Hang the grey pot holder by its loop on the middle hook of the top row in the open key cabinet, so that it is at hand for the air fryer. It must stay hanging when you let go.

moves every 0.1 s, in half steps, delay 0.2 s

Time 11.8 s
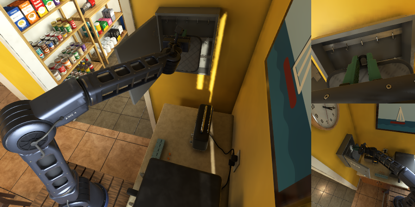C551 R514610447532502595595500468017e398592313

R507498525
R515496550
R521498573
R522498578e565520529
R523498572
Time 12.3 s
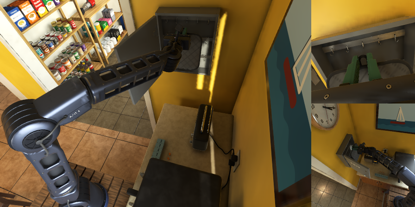C551 R515610452531502595595500469017e403593315

R521498563
R516498551
R511500542
R511500532
R510502525
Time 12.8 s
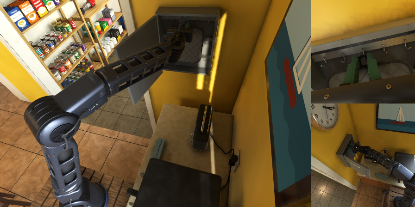C551 R519610465531502595595499469017e413597320

R508504522
R505510519500498500500
R504512515
R503510513
hold
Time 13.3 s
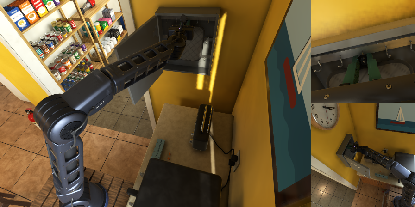C551 R521611469531502595595500469017e416599323

R500504503
hold
hold
hold
hold
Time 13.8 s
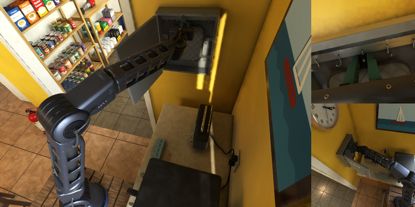C551 R521612470531502595595499469017e417599323

R500498500500500500523
hold
hold
R500500500
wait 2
R498500491
R494498479
R486498455
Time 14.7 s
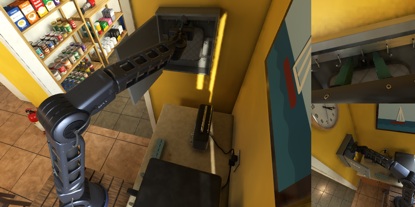C551 R521612470531502595595499469040e417599323

R476496427
R466498401500500500540
R461496382500500500540
R461496380500500500540
R464496390500500500540
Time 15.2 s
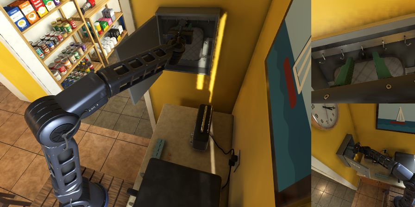C551 R517612458531502595595500469040e406595316

R473498419500500500540
R484498451500500500534
hold
hold
hold
